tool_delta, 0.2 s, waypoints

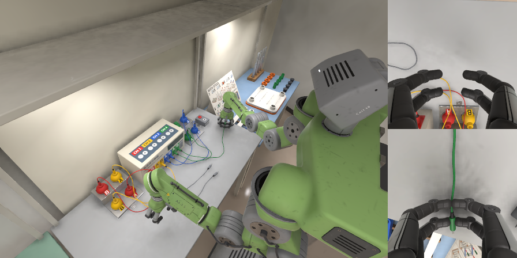R 258 971 1081, 0 100 0, -98 0 20, 0, tips 19 -7 130, 18 6 130, -18 10 128, -18 -11 129. L -116 877 394, 0 100 0, -57 0 -82, 33, tips 18 25 131, 18 -25 130, -18 -25 130, -18 25 130. Base. Camera 977, 2 68 73, 100 -3 0

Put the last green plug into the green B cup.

R506512469491501507500t500519485i500471475m500474480r500526480 L500500500500500500499t500500500i500500500m500499500r500501500 B500500500
